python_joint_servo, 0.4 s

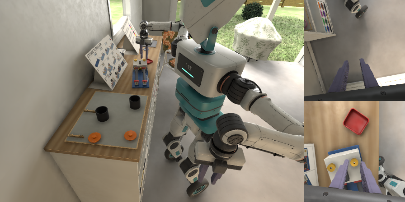R joints 80 133 -81 104 -83 90 105, 108 -641 115, 0 0 -100, -72 69 0, 33. L joints 98 88 -79 115 -81 107 -96, 340 430 178, 0 0 -100, -82 58 0, 32. Torso joints 372. Base. Camera 640 590 750, -34 -69 -64, -90 43 2
right.servo_j([1.401, 2.328, -1.422, 1.822, -1.456, 1.568, 1.835])
right.gripper.move(0.033)
left.servo_j([1.711, 1.531, -1.373, 2.013, -1.418, 1.875, -1.679])
left.gripper.move(0.032)
torso.move(0.372)
base.move(0.000, 0.000, 0.000)

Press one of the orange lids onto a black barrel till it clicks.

right.servo_j([1.369, 2.323, -1.291, 1.952, -1.390, 1.643, 1.855])
